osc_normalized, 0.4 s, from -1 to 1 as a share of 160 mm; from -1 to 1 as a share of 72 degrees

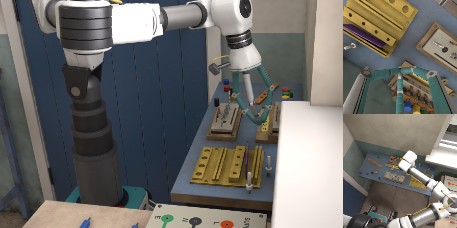R 592 -229 73, 22 1 -98, -5 100 0, 3, tips 0 -7 200, 7 4 200, -7 5 200. Base. Camera 668 -1287 569, -25 88 -41, 97 25 -7

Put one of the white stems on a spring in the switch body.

[-0.319, 0.480, 0.095, 0.004, 0.043, 0.033, 1.00, 0.000, 0.000, 0.000, 0.000, 0.000, 0.000, 0.000, 0.000, 0.000, 0.000, 0.000, 0.000]
